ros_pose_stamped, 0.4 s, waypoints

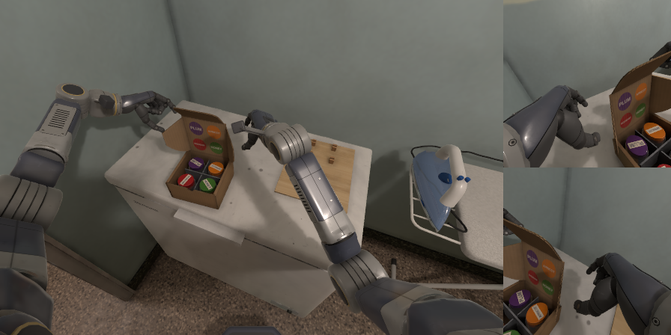R 630 18 198, 33 43 -84, 94 -7 33, 39, tips 15 9 124, 15 84 126, 7 44 74, -10 40 66, -21 39 59. L 701 266 199, 5 -54 -84, -83 45 -34, 39, tips 15 -10 124, 15 -84 125, 6 -43 74, -10 -40 66, -21 -39 60. Base. Head 0 49. Camera 113 2 659, 65 0 -76, 0 -100 0
right_pose: {position: {x: 0.6296, y: 0.0181, z: 0.1977}, orientation: {x: -0.677, y: -0.680, z: -0.280, w: 0.036}}
right_gripper: {position: 0.0393}
right_thumb: {thumb_x: 0.0149, thumb_y: 0.0095, thumb_z: 0.1244}
right_index: {index_x: 0.0154, index_y: 0.0839, index_z: 0.1256}
right_middle: {middle_x: 0.0066, middle_y: 0.0437, middle_z: 0.0740}
right_ring: {ring_x: -0.0095, ring_y: 0.0404, ring_z: 0.0659}
right_little: {little_x: -0.0210, little_y: 0.0389, little_z: 0.0593}
left_pose: {position: {x: 0.7014, y: 0.2661, z: 0.1991}, orientation: {x: 0.456, y: -0.843, z: 0.261, w: 0.111}}
left_gripper: {position: 0.0390}
left_thumb: {thumb_x: 0.0150, thumb_y: -0.0098, thumb_z: 0.1242}
left_index: {index_x: 0.0151, index_y: -0.0841, index_z: 0.1254}
left_middle: {middle_x: 0.0065, middle_y: -0.0435, middle_z: 0.0742}
left_ring: {ring_x: -0.0098, ring_y: -0.0401, ring_z: 0.0659}
left_little: {little_x: -0.0214, little_y: -0.0391, little_z: 0.0598}
base: {forward: 0.0000, left: 0.0000, turn_left: 0.000}
head: {pan: 0.001, tilt: 0.863}

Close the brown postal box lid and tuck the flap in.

right_pose: {position: {x: 0.6276, y: 0.0260, z: 0.1981}, orientation: {x: -0.677, y: -0.680, z: -0.280, w: 0.036}}
right_gripper: {position: 0.0391}
right_thumb: {thumb_x: 0.0149, thumb_y: 0.0094, thumb_z: 0.1244}
right_index: {index_x: 0.0155, index_y: 0.0840, index_z: 0.1256}
right_middle: {middle_x: 0.0066, middle_y: 0.0437, middle_z: 0.0741}
right_little: {little_x: -0.0208, little_y: 0.0389, little_z: 0.0593}
left_pose: {position: {x: 0.6964, y: 0.2622, z: 0.1987}, orientation: {x: 0.458, y: -0.842, z: 0.261, w: 0.111}}
left_gripper: {position: 0.0396}
left_thumb: {thumb_x: 0.0147, thumb_y: -0.0106, thumb_z: 0.1239}
left_index: {index_x: 0.0163, index_y: -0.0846, index_z: 0.1256}
left_middle: {middle_x: 0.0065, middle_y: -0.0435, middle_z: 0.0743}
left_little: {little_x: -0.0214, little_y: -0.0393, little_z: 0.0594}
base: {forward: 0.0003, left: -0.0002, turn_left: 0.000}
head: {pan: 0.010, tilt: 0.847}
